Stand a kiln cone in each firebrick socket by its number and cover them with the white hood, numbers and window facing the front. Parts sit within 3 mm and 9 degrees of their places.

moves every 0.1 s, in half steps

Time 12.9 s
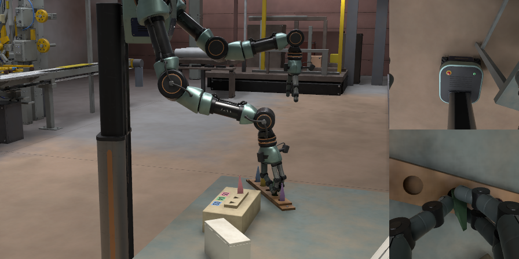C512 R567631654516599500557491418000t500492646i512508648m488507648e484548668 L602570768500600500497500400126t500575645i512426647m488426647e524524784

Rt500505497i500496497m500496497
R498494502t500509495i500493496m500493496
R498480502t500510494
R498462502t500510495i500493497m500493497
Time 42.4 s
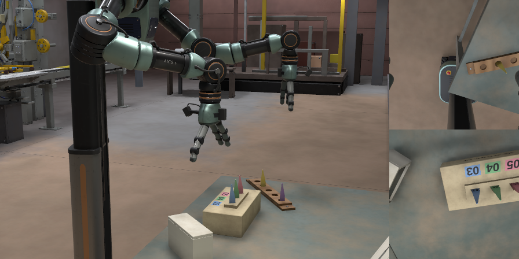C512 R513586591500600500544500590126t500398626i512603629m488600630e439506567 L587571717500600501497501400126t500575645i512426647m488426647e510523734

hold
hold
hold
hold
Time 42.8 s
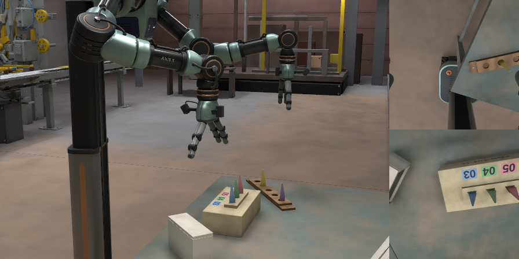C512 R512585593500600500544500590126t500398626i512603629m488600630e439506568 L587570720500600500497500400126t500575645i512426647m488426647e509524735

R496506487500514500500
R489510480500532500500 L495498503
R484516469500550500500
R482522459500564500500
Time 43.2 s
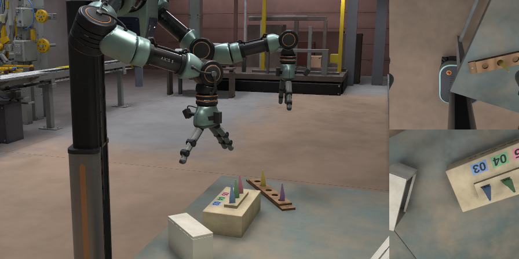C512 R510589587500600500566500575126t500398626i512603629m488600630e439501566 L587570719500600500497500400126t500575645i512426647m488426647e509524735

R481528449500574500500
R480532443500578500500
R480532443500580500500
R482530443500582500500
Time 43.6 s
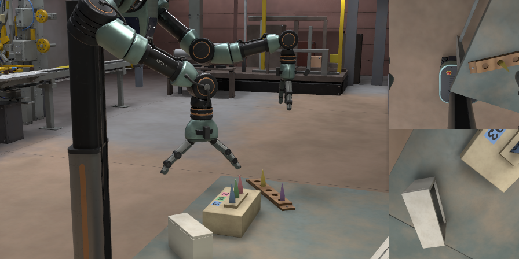C512 R507596575500600500596500527126t500398626i512603629m488600630e440495564 L587570719500600500497500400126t500575645i512426647m488426647e509524735

R482530445498580500500
R479530447498580500500
R477530446500580500500
R480530445500580500500
